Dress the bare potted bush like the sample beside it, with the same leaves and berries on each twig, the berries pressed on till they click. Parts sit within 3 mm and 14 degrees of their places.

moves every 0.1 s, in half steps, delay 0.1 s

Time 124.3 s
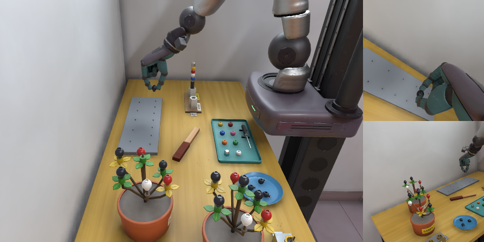C533 R476598456500600500400500505005t515532624i516559626m507545563r490542556l478541551e559478455

R504472434
R502474436500494500500
R504472426500494500500e529496473
R504468414500494500500e529498481
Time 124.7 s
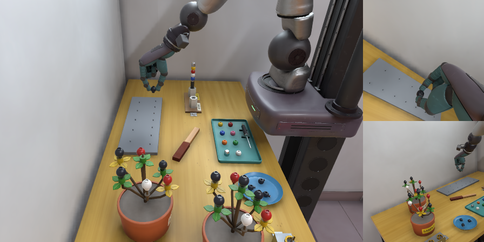C533 R476594444500600500400500502005t515532624i516559626m507545563r490542556l478542551e563477447

R505464400500494500500e528498487
R505460386500494500500
R506460376500492500500
R506460372500492500500
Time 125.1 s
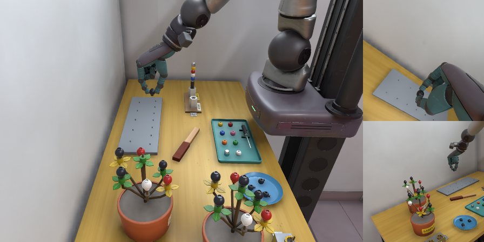C533 R477588428500600500400500498005t515532624i516559626m507545563r490542556l478542551e568477444

R508460370500492500500
R508462368498492500500
R508464368498492500500
R506466370498492500500
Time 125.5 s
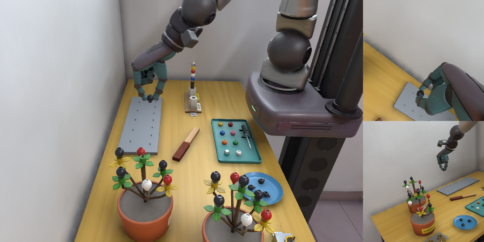C533 R477581406500600500400500493005t515532624i516559626m507545563r490542556l478542551e569477442

R506466370498492500500
R506468370500492500500
R508470368500492502500
R508474368500492502500t503514496r499501499
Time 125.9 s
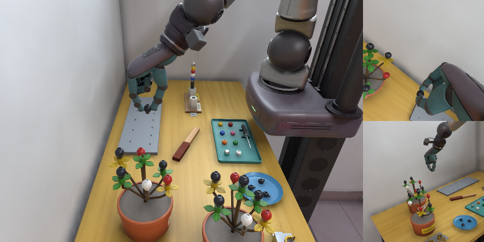C533 R478576383500600500401500489005t515532624i516559626m507545563r490542556l478542551e565478435

R508478372498492500500
R505484382498494500500
R505496400
R504518436
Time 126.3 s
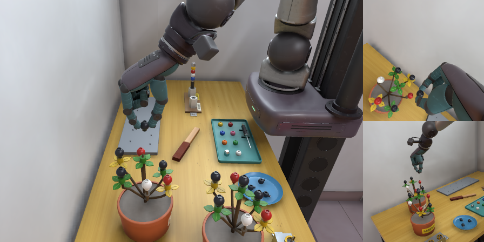C533 R479572360500600500401500484005t516532624i516559626m507545563r490543556l478542551e561481426

R505530468
R502526490
hold
hold
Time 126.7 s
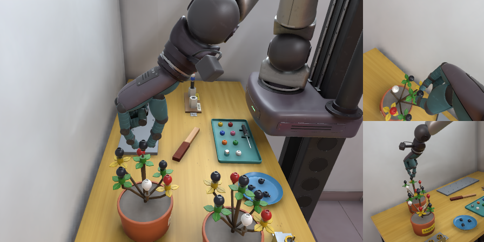C533 R479576352500600500401500484005t516532624i516559626m507545563r490543556l478542551e558483419

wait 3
R502498504
hold
R502498506
R502498504
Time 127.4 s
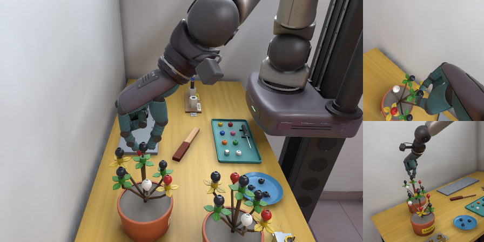C533 R479576352500600500401500483005t516532624i516559626m507545563r490543556l478542551e558483419

hold
hold
R498500502502500490500
R496502502504498484500
R494504500502500484500
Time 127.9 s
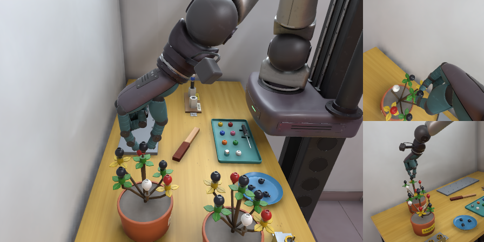C533 R479576352502600500401502483005t516532624i516559626m507545563r490543556l478542551e558483419

R498504502
R502508502
R502510502
R502510502
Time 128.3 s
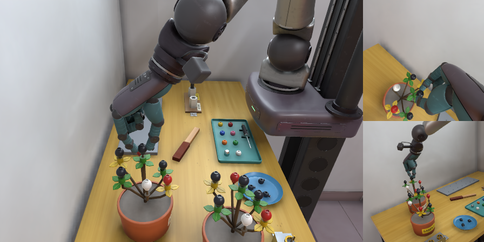C533 R479577352508600501402508483005t516532624i516559626m507545563r490543556l478542551e555484418

hold
hold
hold
R502502502t502518494i503483493
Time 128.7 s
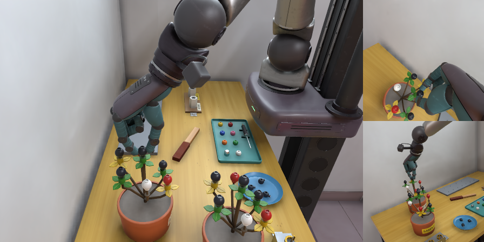C533 R479579352508600501402508483005t516532624i516559626m507545563r490543556l478542551e554485418

R502506502t504529488i506472487m500500501r500500501
R502510502t505535484i507467482
R502514502t505536483i507467482m499500500
R502516502r500501500
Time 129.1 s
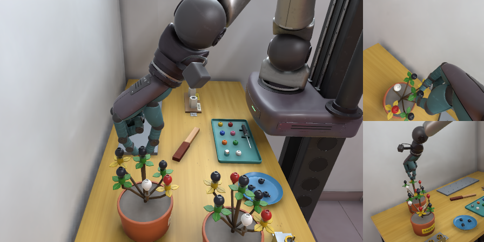C533 R479579352508600501402508483004t516532624i516557625m507545564r490543556l478542551e554485418

R502518502t505535483
R502518504
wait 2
R502504504
R502492504
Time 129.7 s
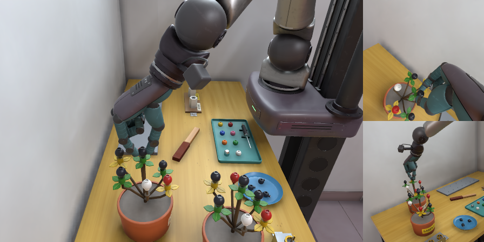C533 R479579352507600501402507483004t516532624i516557625m506545563r490543556l478542551e554485417

R502490502
hold
hold
hold
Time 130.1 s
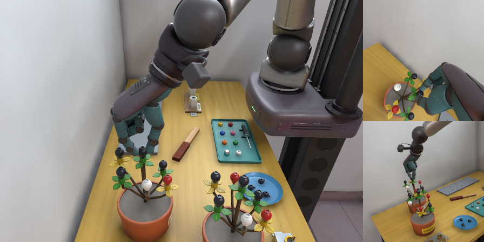C533 R479579352508600501402508484003t516533624i516558625m506545563r490543556l478542551e554485418

R502496502t502519494i503482493
R502494502t500499500i500499500
R502480504500496502500t500498500i500502500
R502462504500492502500t500496500i500504500
R508440504498484504500t500490500i499511500m500500502r500499502l500499501
R512426506498476506500t500480500i499522500m500499505r500497504l500499504
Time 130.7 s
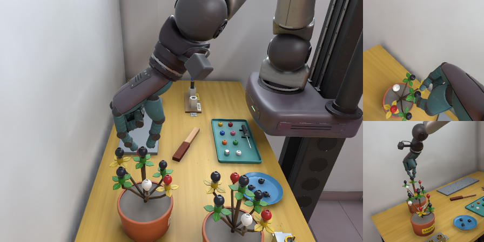C533 R479575352507600501402507481008t515529624i516561626m506545563r490543557l478542551e555484419

R522416511498470510500t500481500i500521500m500499504r500499503l500499503
R530416515498470510500t500488500m500499507r500497504l501499505
R536428517498474508500m500500506r500498504
R536444517498480506500m500500505l501499504
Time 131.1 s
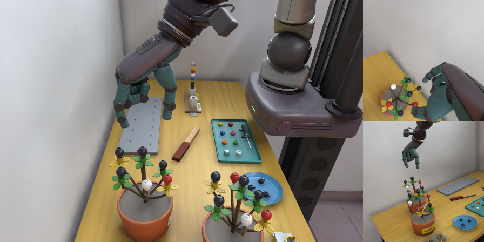C533 R482561353502600501406502465038t515510624i515583626m506543570r490540561l478540556e560480428

R526466513r500500502
Rm500500501r500500502
Rl500500501
Ri499500500r500501501
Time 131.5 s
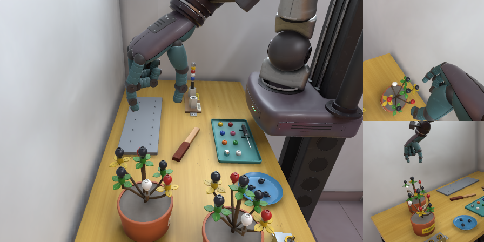C533 R486556355500600500409500458040t516509624i516584626m506543574r490539565l479539559e564478435

Rr500501501
hold
hold
hold
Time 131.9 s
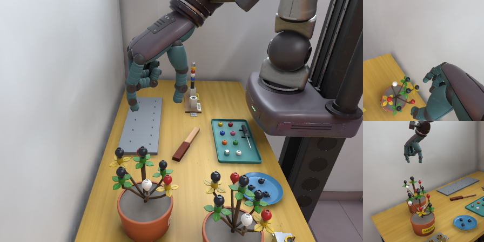C533 R486556355500600500409500458040t516509624i515584626m506543574r490540566l478539560e564478435

hold
hold
hold
hold
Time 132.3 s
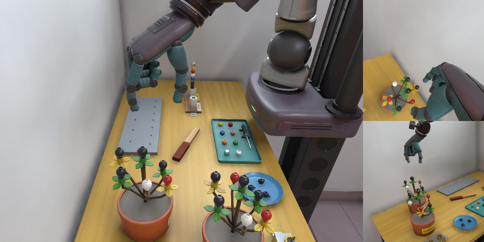C533 R486556355500600500409500458040t516509624i515584626m506543574r490540566l478539560e564478435

done
